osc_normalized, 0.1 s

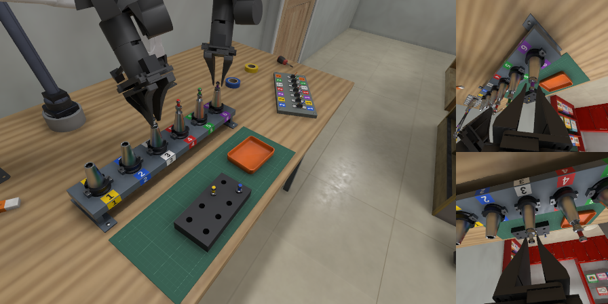R 339 34 145, 55 -5 -83, 8 100 0, 18. L 357 274 146, 19 -38 -90, 89 45 0, 21. Camera 686 -269 472, -32 65 -69, 85 52 9

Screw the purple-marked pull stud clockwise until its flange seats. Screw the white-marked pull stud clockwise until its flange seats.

[-0.002, 0.006, -0.009, -0.009, 0.002, 0.112, 0.47, 0.007, 0.003, 0.001, -0.004, 0.001, 0.118, 0.45]
